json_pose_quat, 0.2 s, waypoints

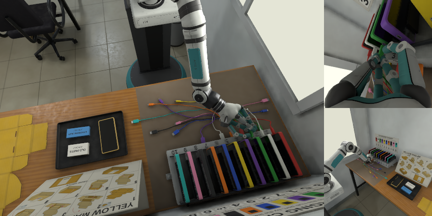R 814 293 921, 73 66 -16, -36 17 -92, 0, tips 0 -4 149, 29 -10 144, 7 4 150, -3 9 151, -9 0 151. Base. Camera 929 -99 1599, -38 6 -92, 20 98 -2
{"arm": {"position": [0.814, 0.293, 0.921], "rotation": [0.632, -0.626, 0.434, -0.145], "gripper": 0.000, "thumb": [0.000, -0.004, 0.149], "index": [0.029, -0.010, 0.144], "middle": [0.007, 0.004, 0.150], "ring": [-0.003, 0.009, 0.151], "little": [-0.009, 0.000, 0.151]}, "base": [0.000, 0.000, 0.000]}

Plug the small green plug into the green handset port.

{"arm": {"position": [0.818, 0.290, 0.923], "rotation": [0.625, -0.609, 0.456, -0.173], "gripper": 0.007, "thumb": [0.000, 0.010, 0.142], "index": [0.026, -0.009, 0.142], "middle": [-0.007, -0.010, 0.141], "ring": [0.007, -0.010, 0.140], "little": [0.011, 0.003, 0.140]}}
